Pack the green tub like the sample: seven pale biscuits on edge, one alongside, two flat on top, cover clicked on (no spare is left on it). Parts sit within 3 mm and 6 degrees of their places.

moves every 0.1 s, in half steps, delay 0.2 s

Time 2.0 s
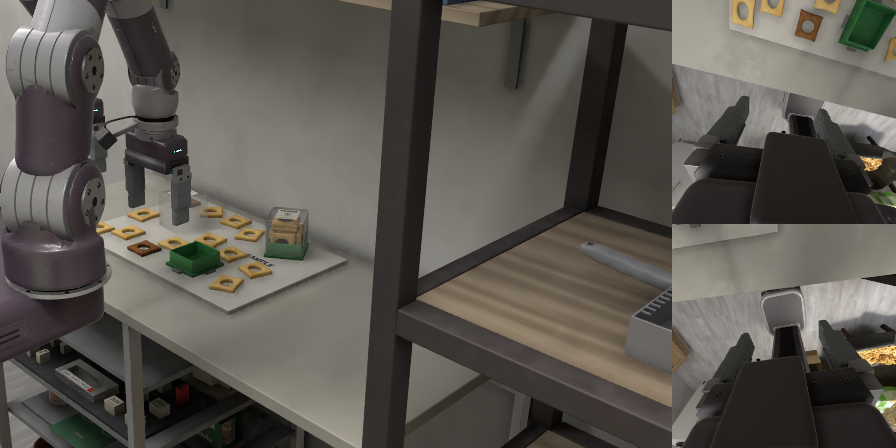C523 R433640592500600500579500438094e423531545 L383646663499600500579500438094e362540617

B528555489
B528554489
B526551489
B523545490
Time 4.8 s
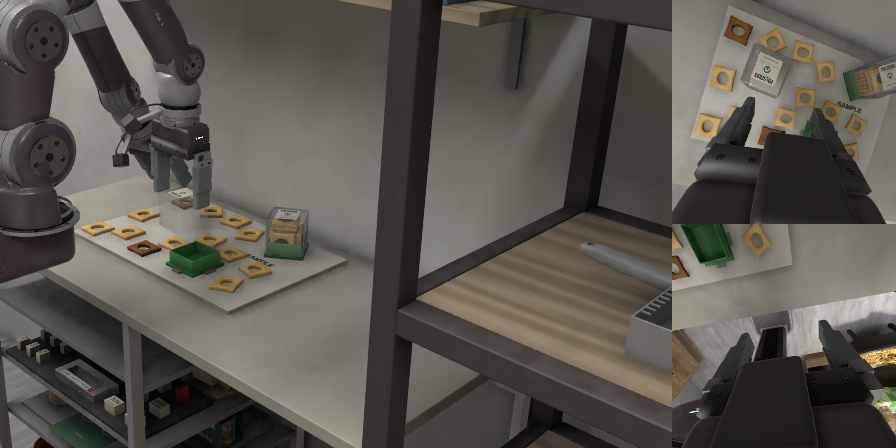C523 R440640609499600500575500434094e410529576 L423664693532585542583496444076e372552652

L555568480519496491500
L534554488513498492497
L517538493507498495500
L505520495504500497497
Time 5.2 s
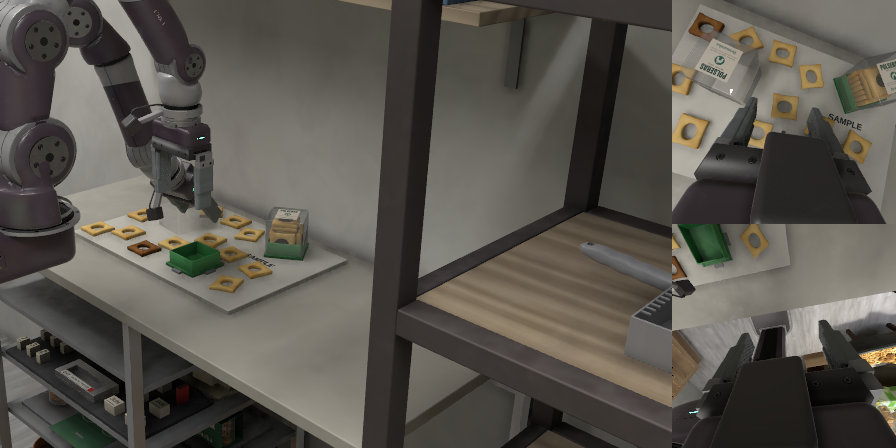C523 R441640608500600499575500434094e410529576 L437680688534575557585501448070e389572645

L500506498
L498500500500500498497
hold
L498498500500500500497
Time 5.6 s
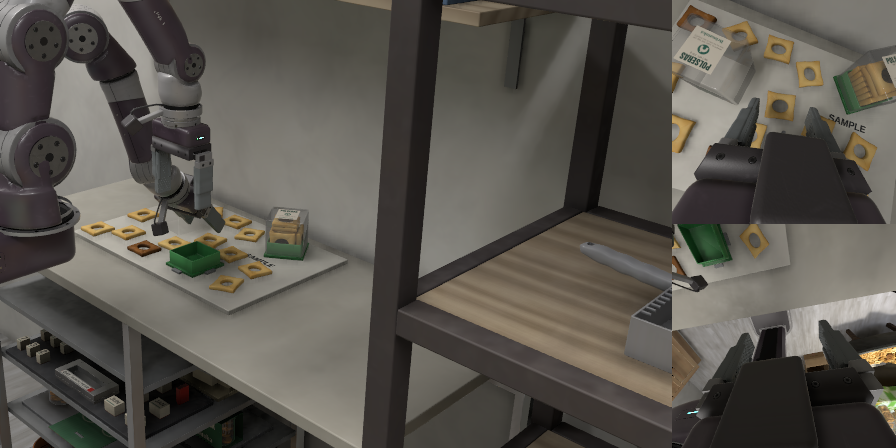C523 R441640608500600499575500434094e410529576 L439684688535573559586500449064e391578644

hold
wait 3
R496498499
R494498499 L496496499
hold
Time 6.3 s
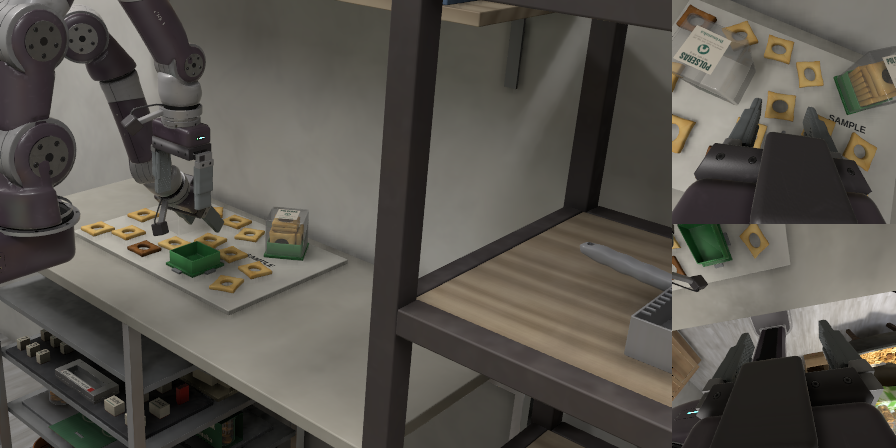C523 R441640608500600499575500434094e410529576 L439684688535573559586500449061e391578644

hold
hold
L498512500500502500500
L498526500
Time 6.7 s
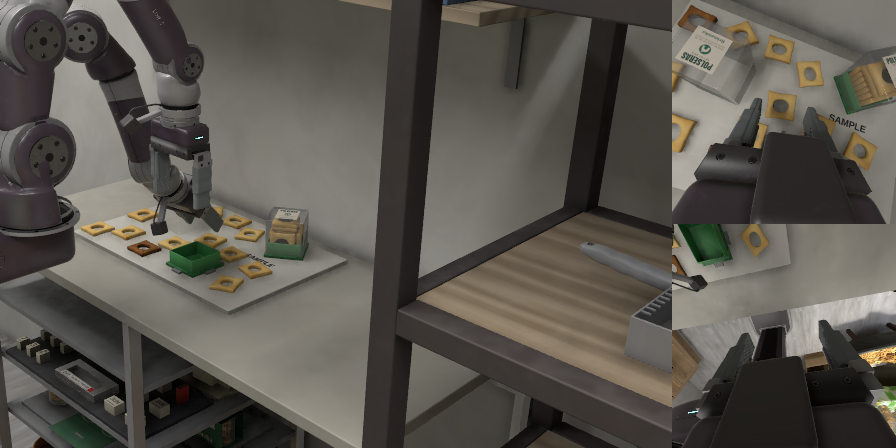C523 R440640608500600499575500434094e410528576 L439683688535573559586500449061e391578644

L496532501498502498500
L496530501
R498498498 L496526501
L498520498
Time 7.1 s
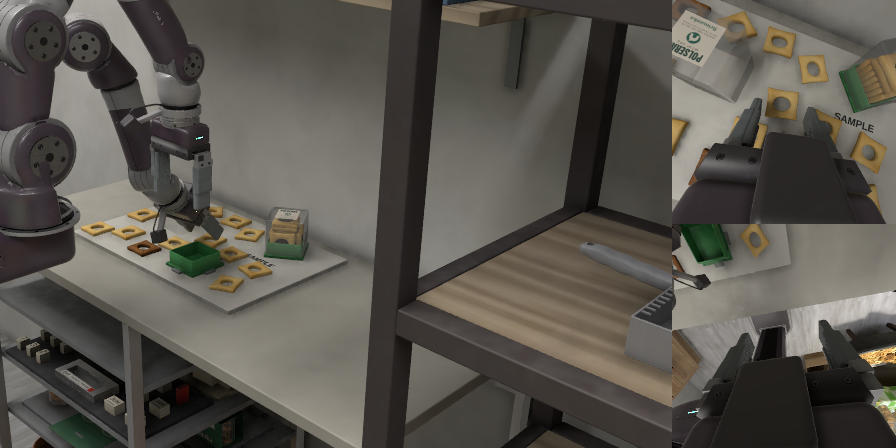C523 R440640608500600499575500434094e410528576 L438689688536573558585499448061e392582645

L498516498
L498510498
hold
hold
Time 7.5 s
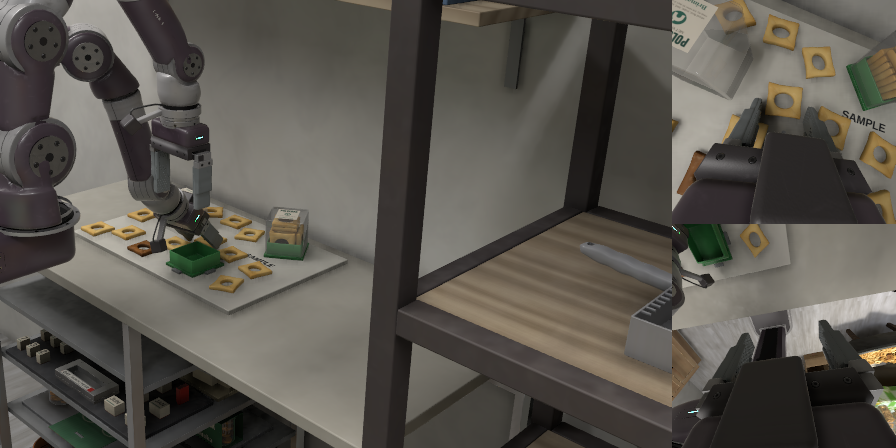C523 R440640608500600499575500434094e410528575 L438694688536573558585499447061e393587646

L498498500500500500497
hold
hold
L498500498500500500497
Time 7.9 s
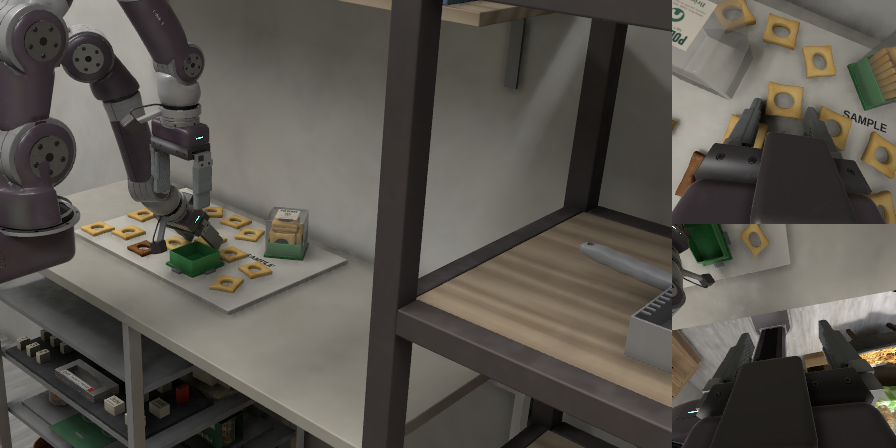C523 R440640608500600499575500434094e410528576 L438694688536573558585499447058e393587646

hold
L498498498500500500497
hold
L500498500500500500497
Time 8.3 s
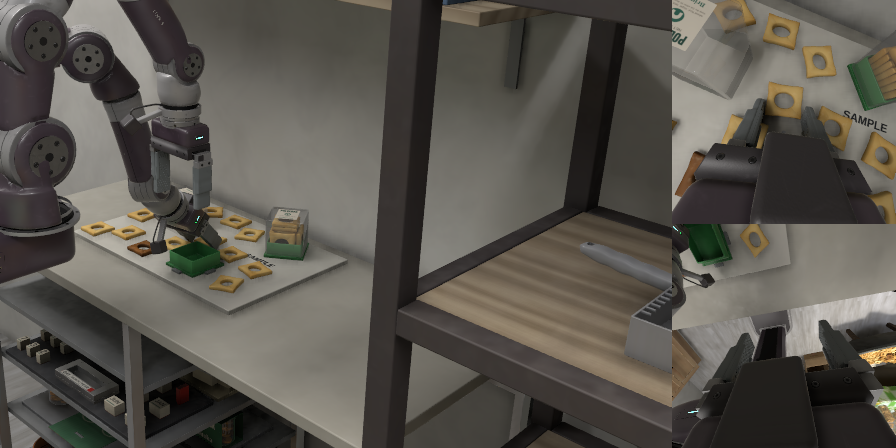C523 R440640608500600499575500434094e410528576 L438694688536573558585500447052e393587646

hold
L498498498500500500497
hold
hold
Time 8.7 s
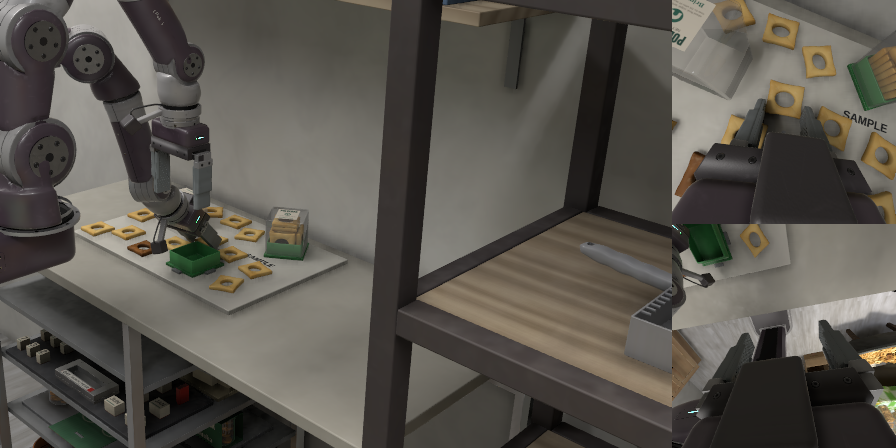C523 R440640608500600499575500434094e410528576 L438694688536573558585500447052e393587646

hold
L498482500500500498500
L498462498502504498500
L498448490501518504500
L497442482498534513500
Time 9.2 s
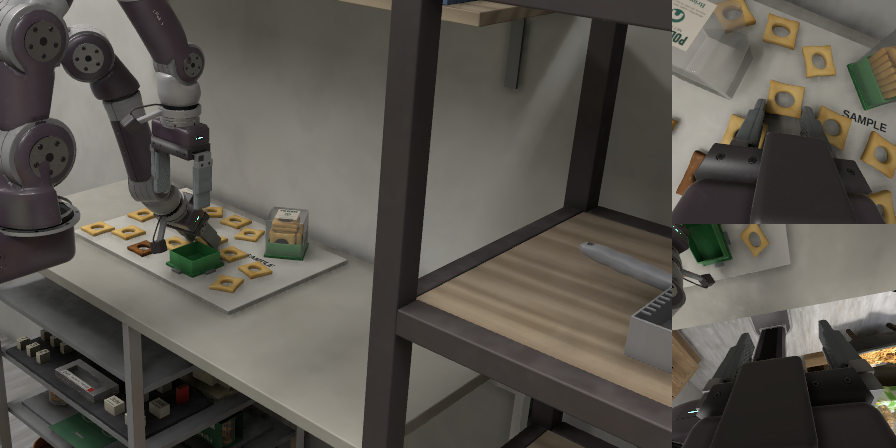C523 R440640608500600499575500434094e410528575 L438693688536573558585499447052e393586646

L497446472498556521500
L496456464498574525500
L491466461503582530500
L489474461507582531500
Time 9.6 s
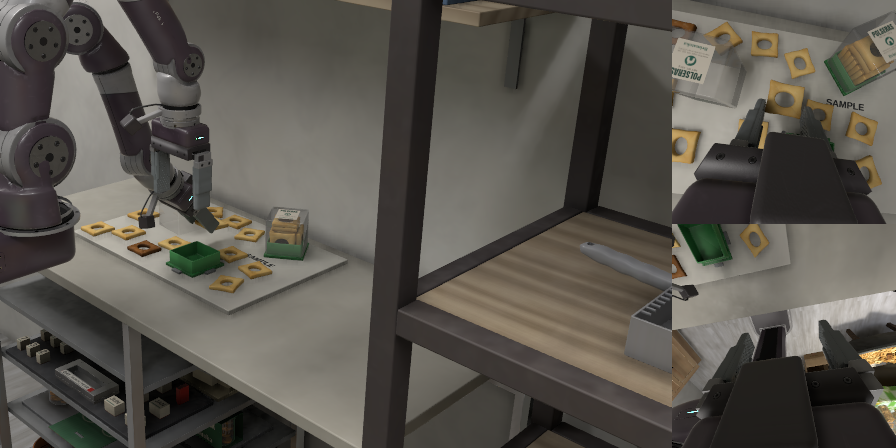C523 R440640608500600499575500434094e410528576 L438683685542576550574504433052e387574647

L490480463512580532500
L488482466518580535500
L488486468522578535500
L487490470524576534500
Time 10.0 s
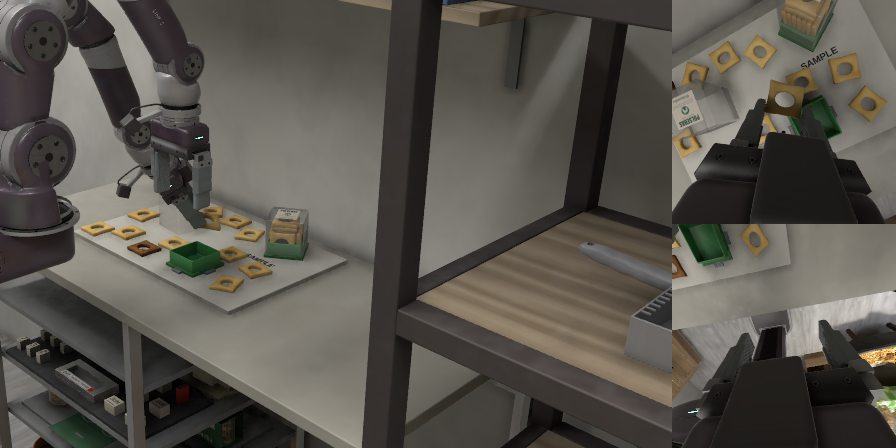C523 R440640608500600499575500434094e410528576 L437676676546586523514519403052e381565649

L487492472527576536500
L487494472529576536500
L487496474532574533500
L488496478536572530500
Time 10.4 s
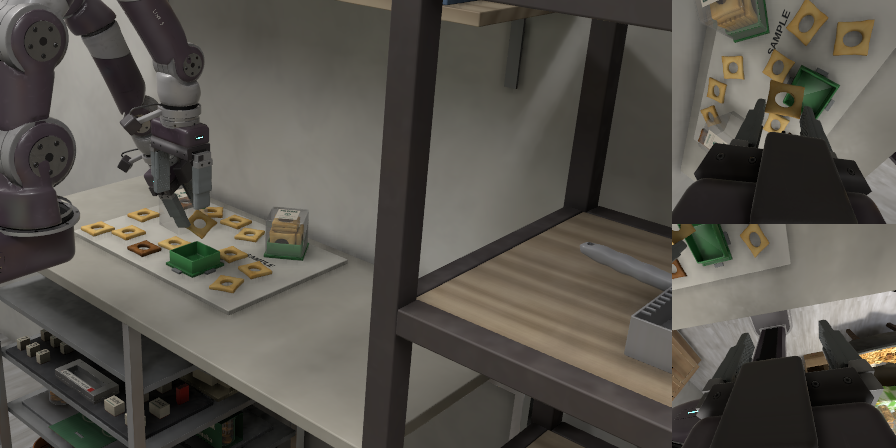C523 R440640608500600499575500434094e410528576 L434673670534593516452531418052e382560646

L488496480541570527500
L491496483545568525500
L493498485550566520500
L498498486553566515500
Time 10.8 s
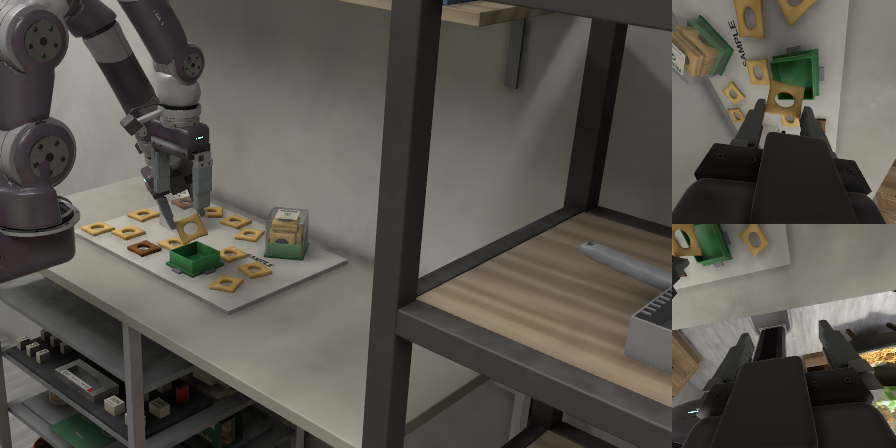C523 R440640608500600499575500434094e410528576 L432673665522594526411531466052e382561639

L499498484554568509500
L499500482552566507500
L499504482544560507500
L499504484536552508500
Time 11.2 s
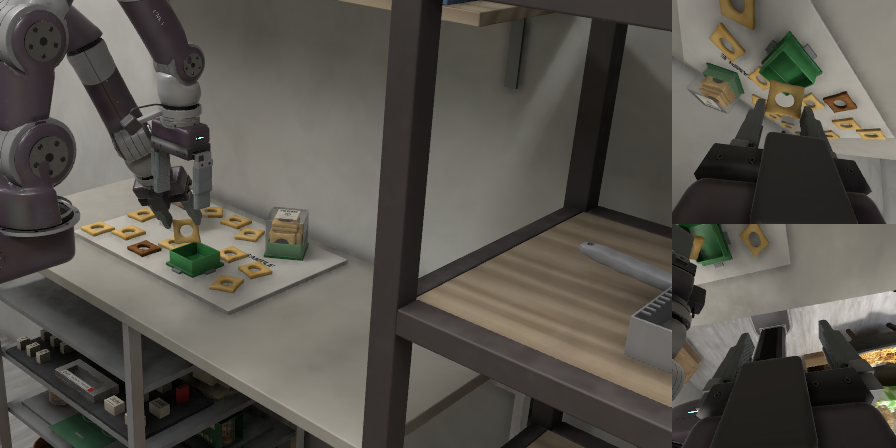C523 R440640608500600499575500434094e410528576 L431673662531582548405521524052e378566629

L498504486528538507500
L498502490519524507500
L499500496511512504500
L498500498
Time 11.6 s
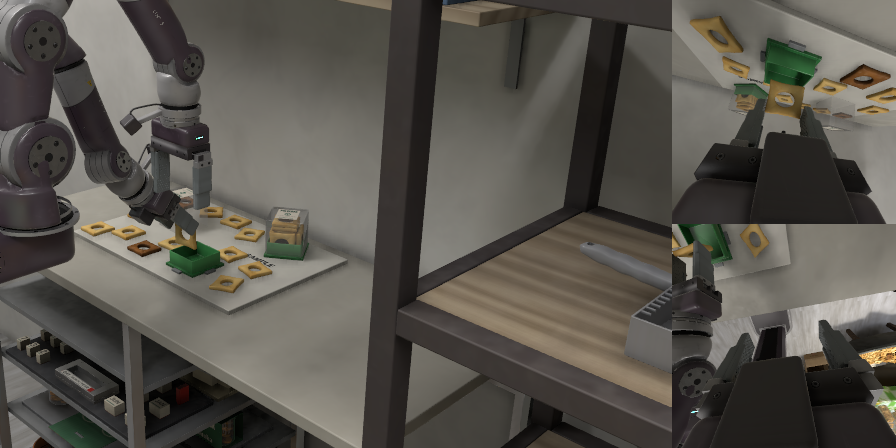C523 R440640608500600499575500434094e410529576 L432673659546571554420506560052e374571625

hold
hold
L506502513498500498500
L517504526497500496500
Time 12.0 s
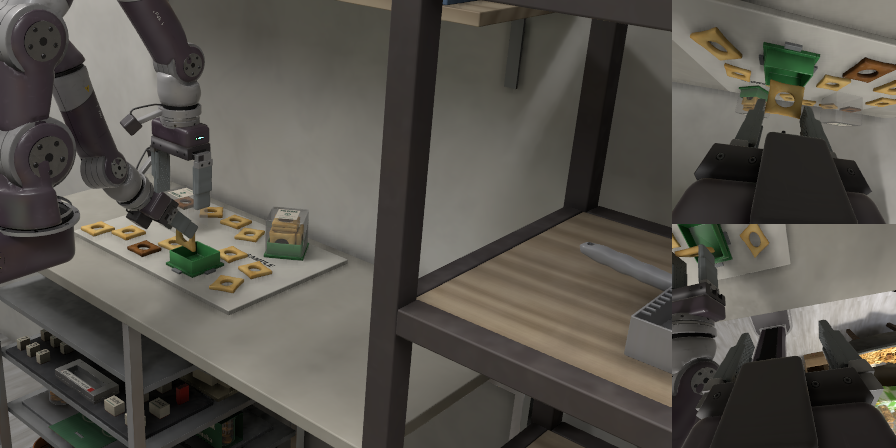C523 R440640608500600499575500434094e410529576 L432674658548568555425500566052e374572624

L524506534495498495500
L529508538495498495500
L521514529
L511522516500500498500
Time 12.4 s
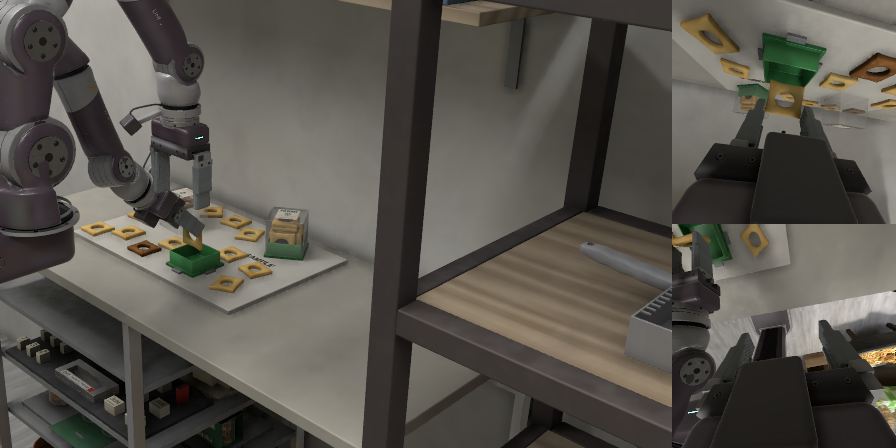C523 R440640608500600499575500434094e410529576 L434675662549568554425502566052e376574627

L503524508500500498500
L498524502
L496520501
L496514503
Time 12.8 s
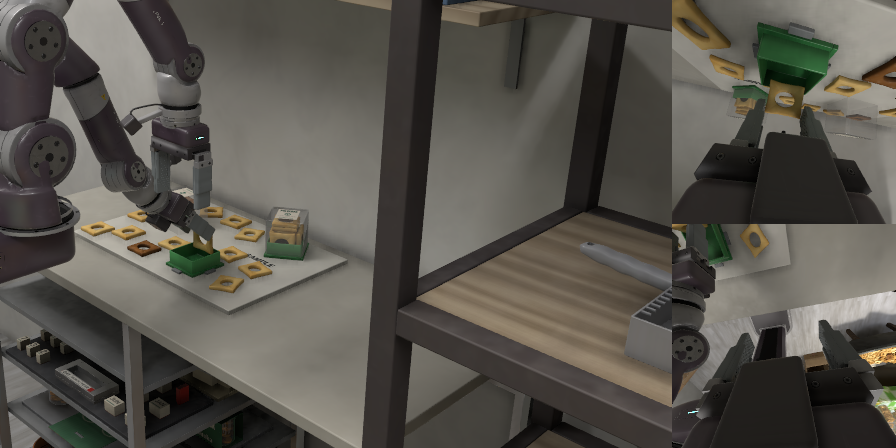C523 R440640608500600499575500434094e410528576 L439680668550568553424505565052e378579631

L498512502
L498508500
L498504500
hold
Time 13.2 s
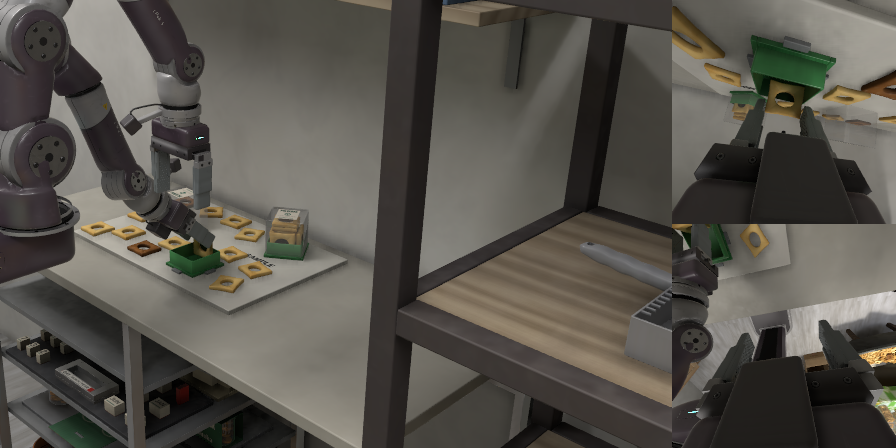C523 R440640608500600499575500434094e410529576 L439684668550568553424505565052e379583631

hold
hold
L496500499500500500512
hold
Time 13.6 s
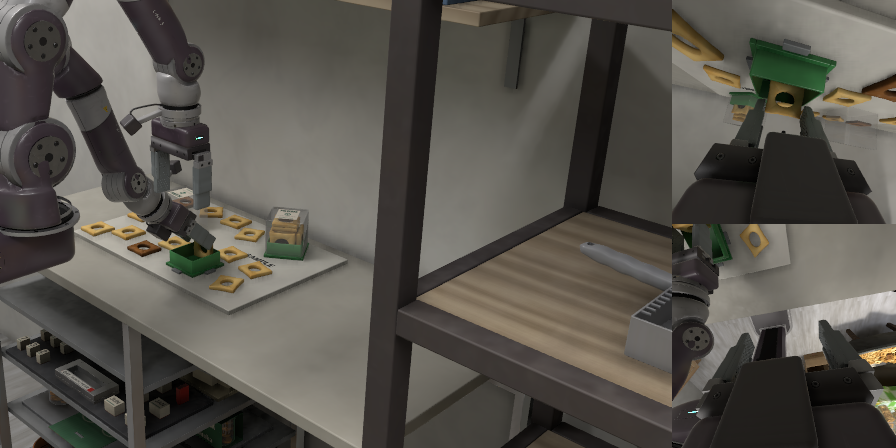C523 R440640608500600499575500434094e410529576 L439685668550568553424505565052e379583631

hold
hold
L498494498
L493482493
L487470486496500499500
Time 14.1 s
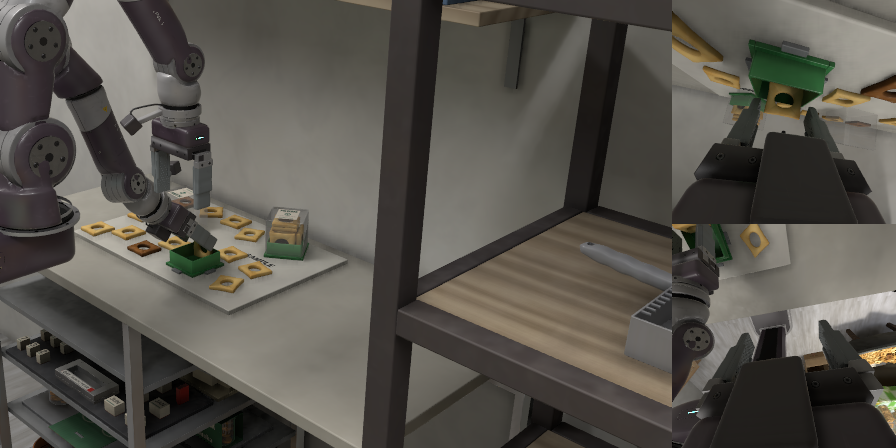C523 R440640608500600499575500434094e410529576 L439685668550568553424505565064e379583631

L490466479485490496500
L496470474472478493500
L503480473460462491500
L509490472448450491500
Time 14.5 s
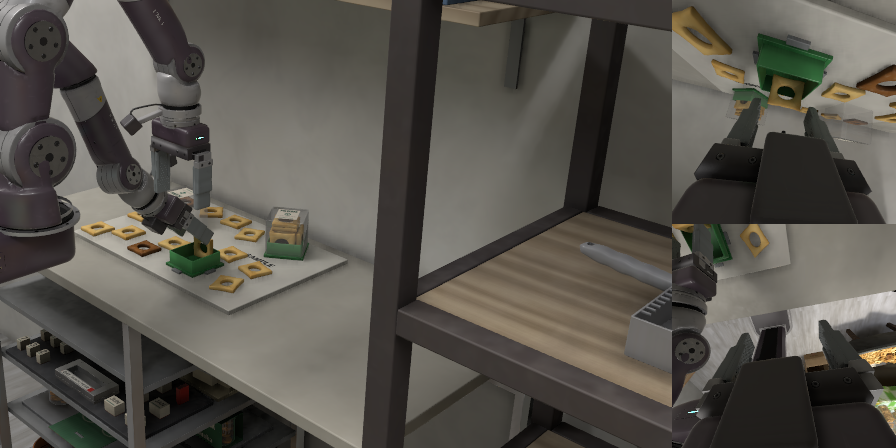C523 R440640608500600499575500434094e410528576 L437680666550570551423509563064e377578630

L515496471441446490500
L515500471441446488500
L515502471440446484500
L517502469440446480500
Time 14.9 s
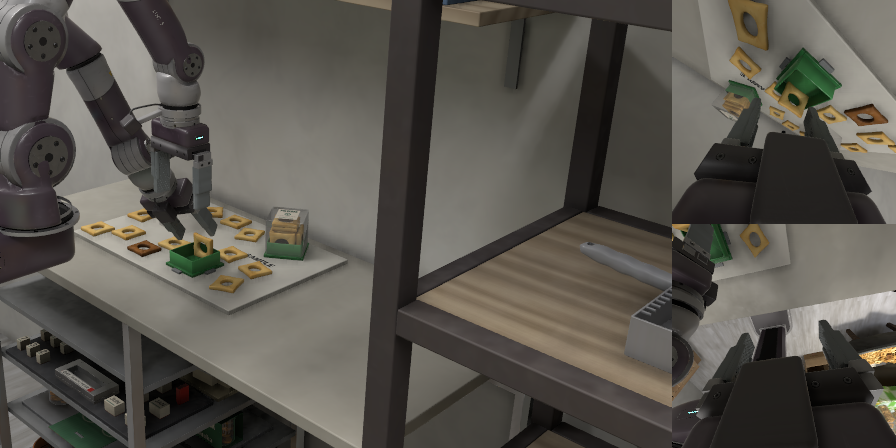C523 R440640608500600499575500434094e410529576 L439677660540583539409531527064e379571630

L517504469441446478500
L517504471442446480500
L520504472442444480500
L520508472442446482500
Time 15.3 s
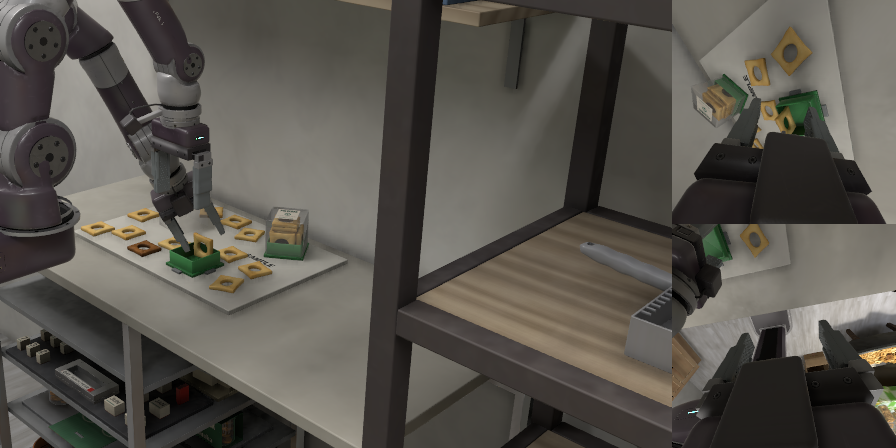C523 R440640608500600499575500434094e410528576 L443678653540590516414543472064e382568635

L519512470441446486500
L518514473439448490500
L514516475446456493500
L511518480457464495500
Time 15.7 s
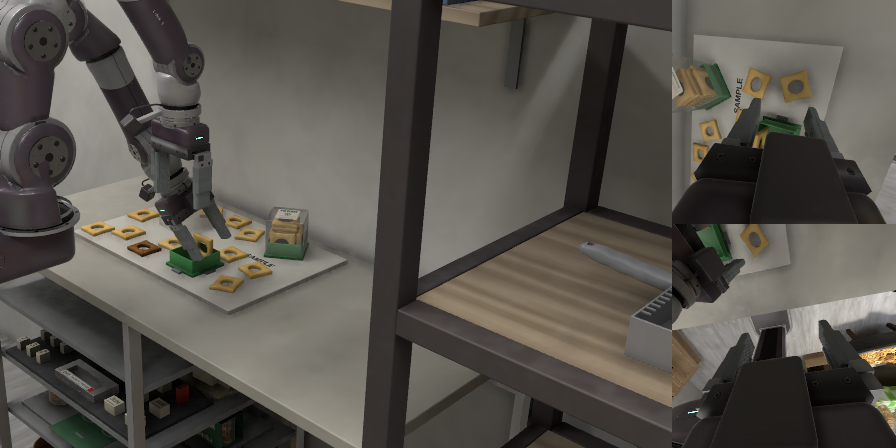C523 R440640608500600499575500434094e410528576 L448680647549587496442530424064e386570639

L505522485469476497500
L503526491482486499500
L499516496
L498504498
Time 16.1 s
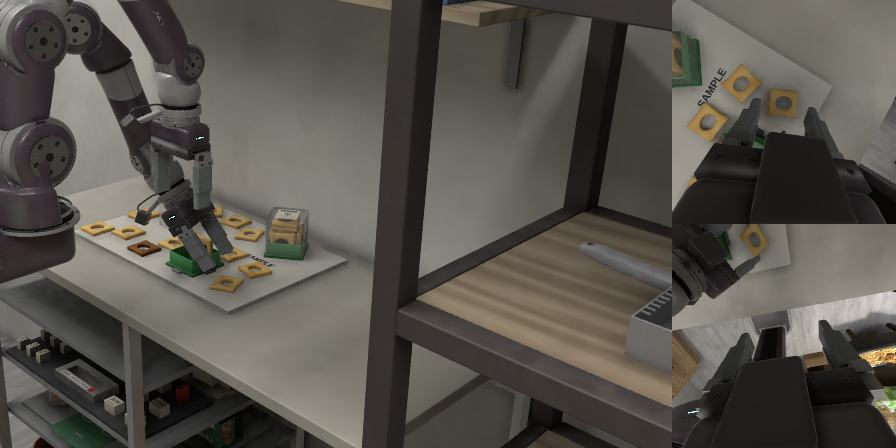C523 R440640608500600499575500434094e410528576 L451684642555582483467503406064e390575643

hold
hold
L494512503
L491526506500500498500
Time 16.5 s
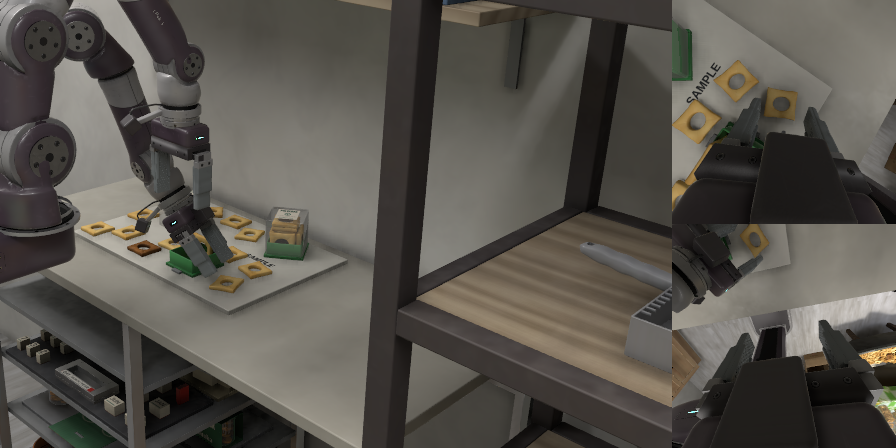C523 R440640608500600499575500434094e410528576 L451687642556581482469500405064e390577643

L493528505
L496524503
L496518501
L498512498
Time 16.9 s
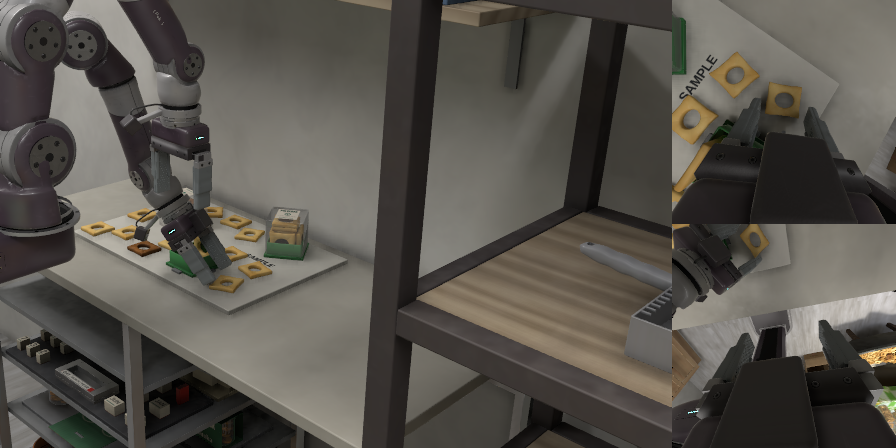C523 R440640608500600499575500434094e410528576 L451692643556581481469500405064e391581644

hold
hold
L498498500500502500497
hold
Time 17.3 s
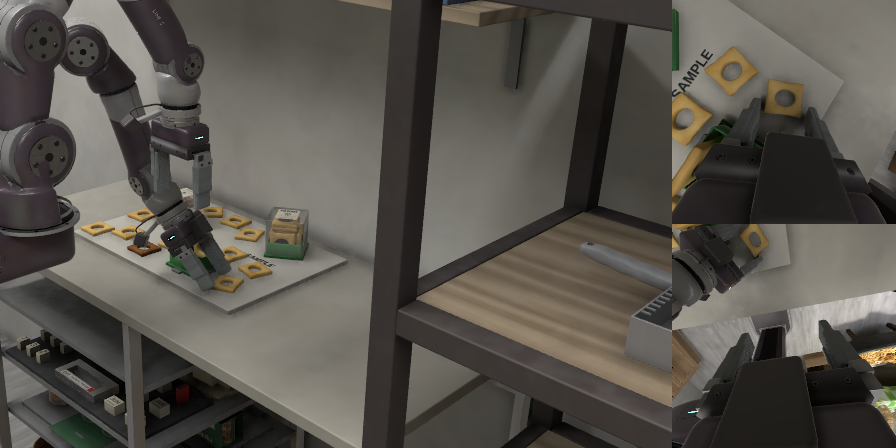C523 R440640608500600499575500434094e410528576 L450694643556581482469500405064e391584645

L498498500500500500497
hold
L498498498500500500497
hold
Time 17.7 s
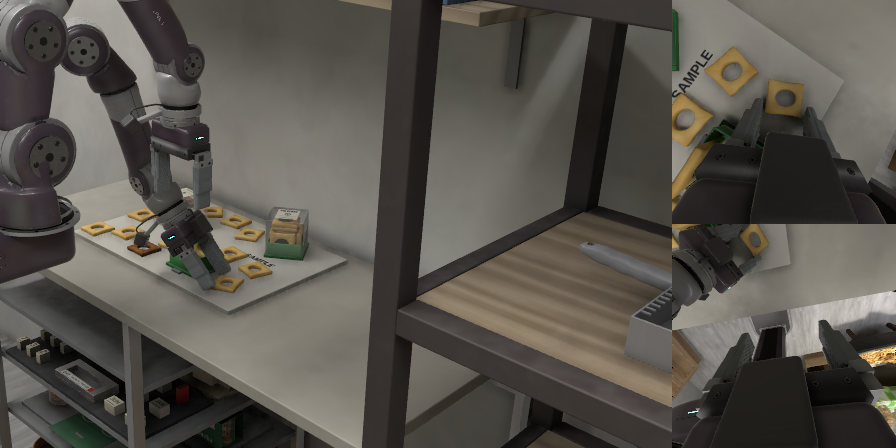C523 R440640608500600499575500434094e410528576 L450694643556581481468500405058e391584645

L498498500500500500497
hold
L498498500500500500497
hold
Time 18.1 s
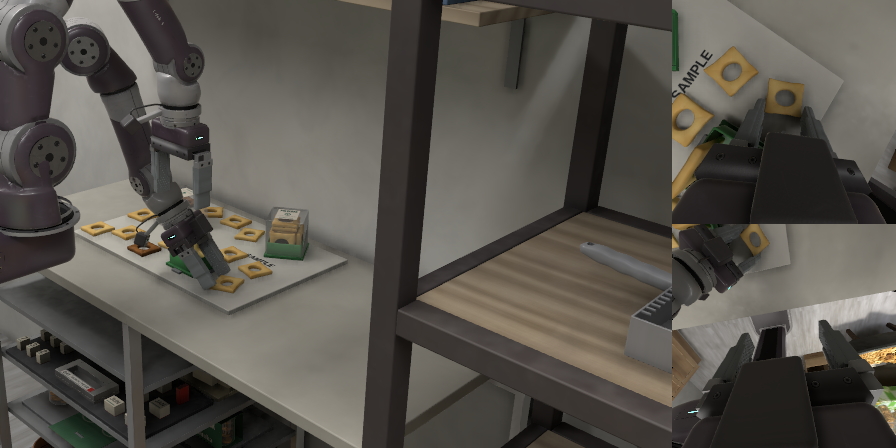C523 R440640608500600499575500434094e410528576 L450694643556581481468500405052e391584645

L498500498500500500497
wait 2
L498482498502500498500
L498464498504502497500
L492448503512510500500
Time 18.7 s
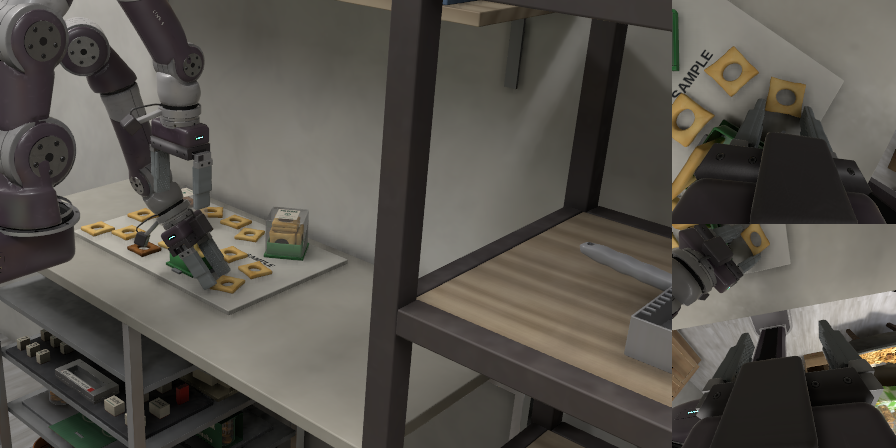C523 R440640608500600499575500434094e410528576 L450694643556581481468500405052e391584645

L487440506527520503500
L480442512544534507500
L472454515557546510500
L468464516562552518500
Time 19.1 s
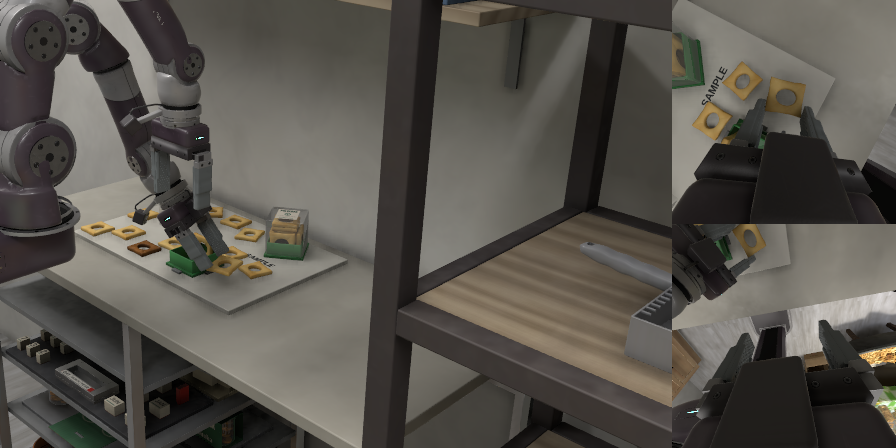C523 R440640608500600499575500434094e410528576 L449683644554583487458513410052e388574643

L467470518563554522500
L467476518561554524500
L467482518561554526500
L469484520563552526500e496492464
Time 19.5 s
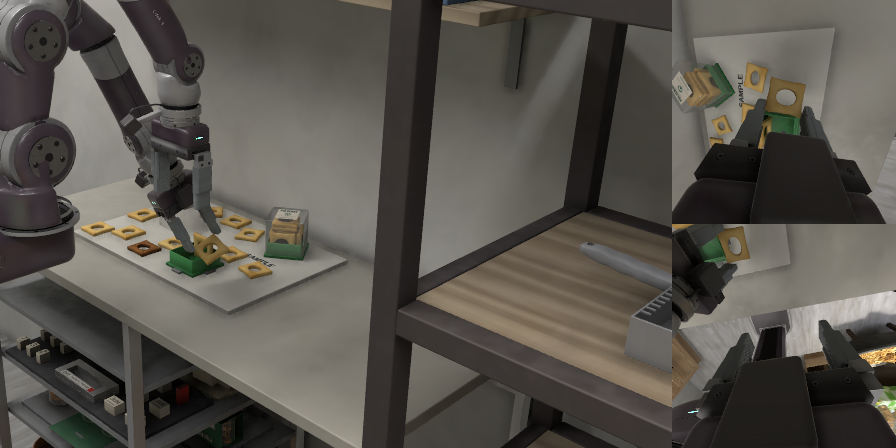C523 R440640608500600499575500434094e410529576 L442676648541591508426539445052e383565636

L471486521565552523500e498496464
Re500498500 L473488521564554519500e492508465
L477490518564554515500
L477494518565554513500
